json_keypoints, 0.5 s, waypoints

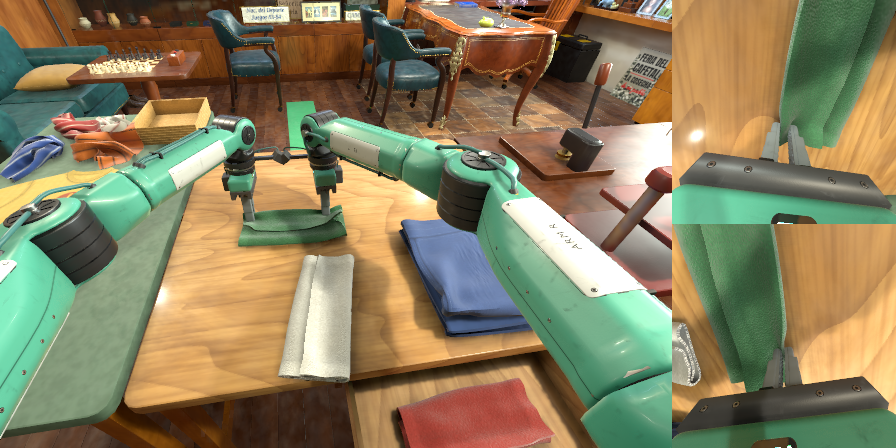R 754 -72 799, -15 -1 -99, 99 0 -15, 5. L 758 120 800, -14 0 -99, -99 2 14, 13. Base. Head -8 42. Camera 138 -11 1309, 73 -10 -67, -14 -99 0
{"right": {"points": [772.2, -70.6, 917.8, 741.8, -71.6, 801.0, 766.2, -71.5, 797.3]}, "left": {"points": [775.0, 120.0, 919.2, 741.8, 120.3, 802.7, 774.3, 119.5, 798.1]}, "base": [0.0, 0.0, 0.000], "head": [-0.140, 0.734]}

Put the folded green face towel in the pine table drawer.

{"right": {"points": [771.2, -71.0, 929.6, 741.4, -71.7, 812.7, 766.3, -72.1, 809.0]}, "left": {"points": [773.1, 119.8, 927.9, 742.6, 120.6, 811.0, 771.3, 120.2, 807.1]}, "base": [0.2, 0.2, 0.000]}
